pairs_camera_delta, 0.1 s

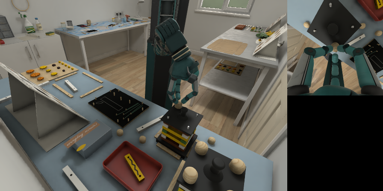R 135 14 559, -2 88 48, -88 -24 41, 16, tips 0 -15 150, 13 8 151, -16 9 151. Base. Camera 501, 3 -81 -58

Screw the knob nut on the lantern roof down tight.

position x=+0 y=+1 z=+0 rotation rx=+0.7 ry=-22.9 rz=-12.6 grip=+1 thumb thumb_x=+0 thumb_y=-1 thumb_z=+1 index index_x=+1 index_y=+1 index_z=+1 middle middle_x=+2 middle_y=-1 middle_z=+2 | base forward=+0 left=+0 turn_left=+0.0
